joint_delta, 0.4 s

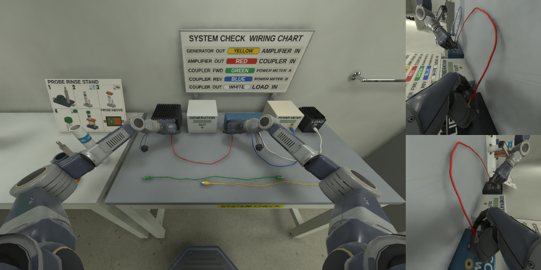R joints 39 67 -78 62 98 -44 -101, 685 -159 40, 68 2 -73, -3 100 0, 3, tips 17 34 106, 19 58 108, 7 45 62, -10 43 56, -22 42 51. L joints 42 70 -84 64 104 -40 -101, 682 173 39, 69 0 -72, 0 100 0, 3, tips 17 -34 106, 18 -58 108, 6 -45 63, -10 -43 56, -22 -42 51. Torso joints 519. Base. Head 0 44. Camera 117 0 564, 72 0 -70, 0 -100 0

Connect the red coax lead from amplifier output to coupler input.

R492500504488502499494497t501508496i501491494m500500500r499500499l501499500 L492500506487503497493497t501491496i502510494m500500500r500500500l501500500 B500500500
